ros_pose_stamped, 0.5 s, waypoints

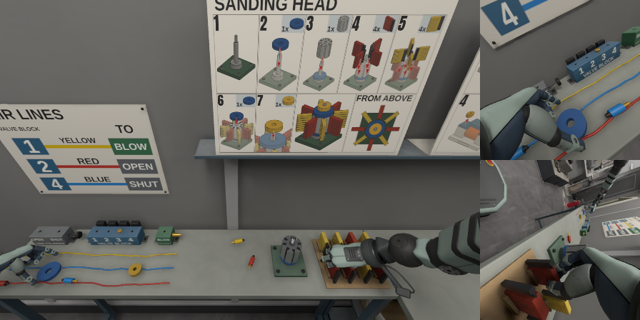R 471 -274 57, 42 0 -91, 0 100 1, 11, tips 13 26 104, 20 49 106, 5 50 105, -9 33 56. L 473 588 32, 1 -41 -91, -100 1 -1, 50, tips 12 3 105, 13 -82 106, 5 -36 62, -8 -33 55. Base. Head 0 35. Camera 142 1 654, 82 0 -57, 0 -100 0
right_pose: {position: {x: 0.4711, y: -0.2738, z: 0.0575}, orientation: {x: 0.002, y: 0.977, z: 0.003, w: 0.215}}
right_gripper: {position: 0.0107}
right_thumb: {thumb_x: 0.0126, thumb_y: 0.0262, thumb_z: 0.1044}
right_index: {index_x: 0.0198, index_y: 0.0487, index_z: 0.1060}
right_middle: {middle_x: 0.0054, middle_y: 0.0501, middle_z: 0.1055}
right_ring: {ring_x: -0.0086, ring_y: 0.0334, ring_z: 0.0556}
left_pose: {position: {x: 0.4731, y: 0.5876, z: 0.0317}, orientation: {x: 0.689, y: -0.694, z: 0.152, w: 0.145}}
left_gripper: {position: 0.0498}
left_thumb: {thumb_x: 0.0125, thumb_y: 0.0032, thumb_z: 0.1046}
left_index: {index_x: 0.0131, index_y: -0.0821, index_z: 0.1055}
left_middle: {middle_x: 0.0051, middle_y: -0.0363, middle_z: 0.0620}
left_ring: {ring_x: -0.0082, ring_y: -0.0335, ring_z: 0.0555}
base: {forward: 0.0000, left: 0.0000, turn_left: 0.000}
head: {pan: -0.002, tilt: 0.609}

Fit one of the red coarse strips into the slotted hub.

right_pose: {position: {x: 0.4724, y: -0.2731, z: 0.0896}, orientation: {x: 0.002, y: 0.977, z: 0.003, w: 0.215}}
right_gripper: {position: 0.0000}
right_thumb: {thumb_x: 0.0141, thumb_y: 0.0395, thumb_z: 0.1005}
right_index: {index_x: 0.0185, index_y: 0.0396, index_z: 0.1035}
right_middle: {middle_x: 0.0050, middle_y: 0.0435, middle_z: 0.1031}
right_ring: {ring_x: -0.0086, ring_y: 0.0339, ring_z: 0.0531}
left_pose: {position: {x: 0.4732, y: 0.5876, z: 0.0317}, orientation: {x: 0.689, y: -0.694, z: 0.151, w: 0.145}}
left_thumb: {thumb_x: 0.0123, thumb_y: 0.0032, thumb_z: 0.1046}
left_index: {index_x: 0.0131, index_y: -0.0820, index_z: 0.1055}
left_middle: {middle_x: 0.0051, middle_y: -0.0364, middle_z: 0.0615}
left_ring: {ring_x: -0.0082, ring_y: -0.0335, ring_z: 0.0556}
base: {forward: -0.0002, left: 0.0000, turn_left: 0.000}
